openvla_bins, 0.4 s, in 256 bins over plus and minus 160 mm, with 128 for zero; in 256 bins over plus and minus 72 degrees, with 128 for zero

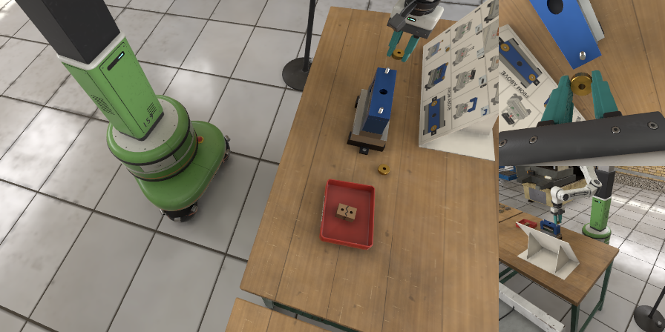R 383 -291 750, 9 48 87, -80 -49 35, 28. Base. Camera 1561, -8 -48 -87

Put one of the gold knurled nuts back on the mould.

116 136 121 121 90 59 0 128 128 128
